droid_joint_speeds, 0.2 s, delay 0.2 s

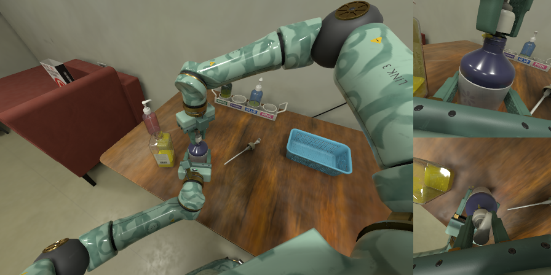R joints 118 24 -120 97 -98 80 -153, 507 -118 164, 0 -1 -100, 26 -97 0, 29. L joints 48 6 -89 87 -28 -68 -69, 515 -120 71, 90 -42 -13, -42 -91 -2, 72. Torso joints 272. Base. Head -20 48. Camera 168 -27 556, 63 -23 -74, -34 -94 0

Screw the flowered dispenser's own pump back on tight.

[-0.02, 0.00, -0.01, 0.00, -0.01, -0.02, 0.01, 0.78, 0.00, 0.00, 0.00, -0.01, 0.00, 0.01, 0.00, 0.40, 0.000, 0.000, 0.000, 0.00, 0.00, 0.00]
